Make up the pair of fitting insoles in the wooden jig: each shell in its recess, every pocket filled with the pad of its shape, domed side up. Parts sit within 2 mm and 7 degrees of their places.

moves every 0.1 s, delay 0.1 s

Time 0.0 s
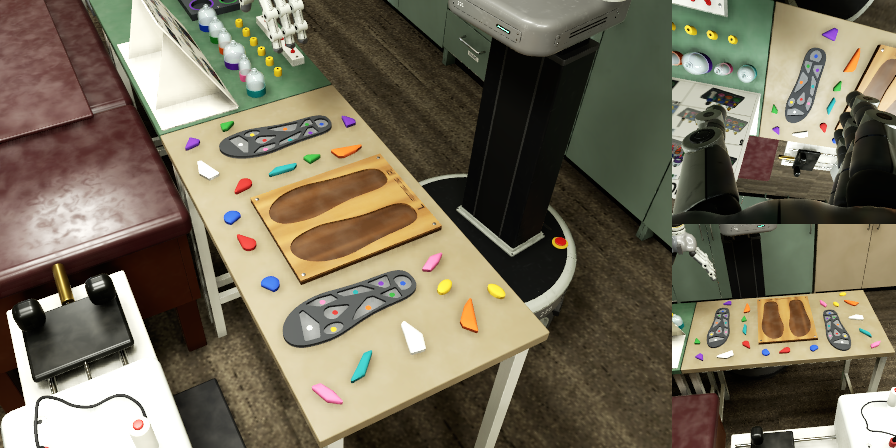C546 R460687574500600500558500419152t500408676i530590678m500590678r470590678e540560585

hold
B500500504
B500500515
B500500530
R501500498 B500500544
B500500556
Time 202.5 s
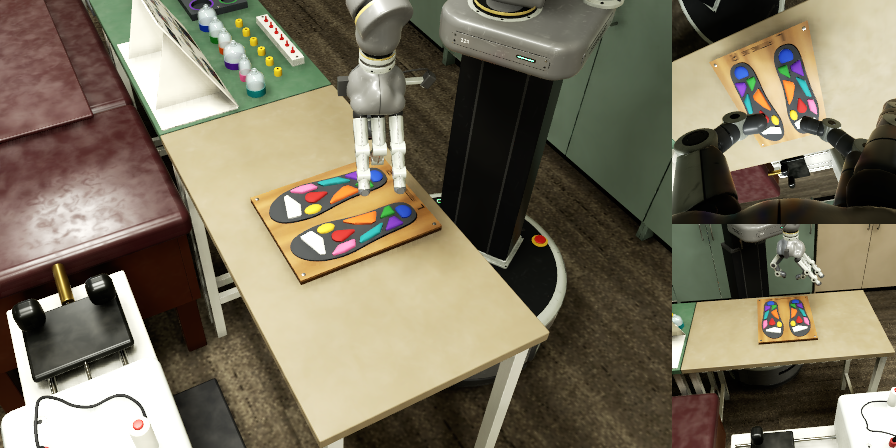C546 R514702488500600501509501400040t500467658i530625657m500530660r470625657e561555526

done
